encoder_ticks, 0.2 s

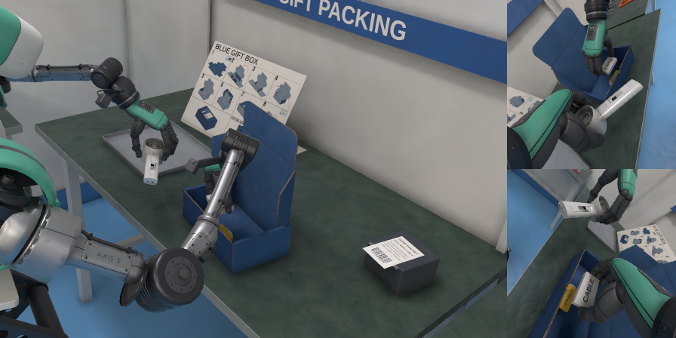R joints 59 19 -44 85 68 -80 -44, 543 2 119, 13 -1 -99, 6 100 0, 64, tips 14 7 124, 21 86 125, 4 87 125, -13 80 122, -28 82 110. L joints 57 71 -48 127 72 -65 17, 453 190 169, 0 0 -100, -83 57 0, 49, tips 15 -14 124, 21 -76 125, 4 -79 125, -12 -73 122, -28 -77 109. Torso joints 250. Base. Camera 12 -933 817, 48 73 -49, 85 -52 6
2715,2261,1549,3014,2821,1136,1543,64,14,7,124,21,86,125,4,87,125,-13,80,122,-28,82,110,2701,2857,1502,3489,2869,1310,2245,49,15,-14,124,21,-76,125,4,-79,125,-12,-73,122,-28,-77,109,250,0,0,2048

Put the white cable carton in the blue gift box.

2669,2262,1535,2994,2801,1189,1507,50,16,23,123,20,75,125,4,81,124,-13,80,122,-28,82,110,2700,2859,1502,3488,2870,1311,2244,34,16,-31,122,20,-68,124,4,-73,124,-12,-72,121,-28,-77,109,250,0,0,2048
